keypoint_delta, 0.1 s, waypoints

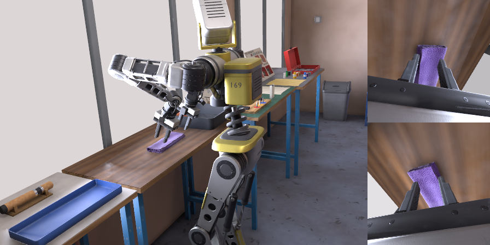R -43 543 1751, -35 92 18, 71 39 -59, 39. L -144 537 1561, -35 91 20, -77 -41 49, 39. Base. Camera 614, -2 29 96, 100 7 0

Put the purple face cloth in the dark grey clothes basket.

R492487510515511499502501480 L488482490507505500512503488 B500500500
